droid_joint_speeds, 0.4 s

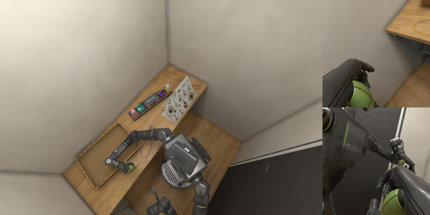R joints 50 37 -44 68 138 -114 -64, 376 -187 143, -67 39 -64, -19 74 65, 9, tips 18 30 107, 18 64 107, 6 43 74, -10 40 66, -21 39 60. L joints 66 45 -61 137 49 -104 75, 403 141 162, 0 0 -100, -100 0 0, 72, tips 15 12 123, 15 -106 124, 6 -43 75, -10 -40 66, -22 -39 60. Torso joints 448. Base. Camera 178 76 1449, -20 -41 -89, -83 55 -7

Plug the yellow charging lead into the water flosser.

[0.00, 0.00, 0.00, 0.00, 0.00, 0.00, 0.00, 0.91, 0.000, 0.000, 0.000, 0.000, 0.000, 0.000, 0.000, 0.000, 0.000, 0.000, 0.000, 0.000, 0.000, 0.000, 0.000, 0.00, 0.00, 0.00, 0.00, 0.00, 0.00, 0.00, 0.26, 0.000, 0.000, 0.000, 0.000, 0.000, 0.000, 0.000, 0.000, 0.000, 0.000, 0.000, 0.000, 0.000, 0.000, 0.000, 0.000, -0.003, -0.034, 0.155]
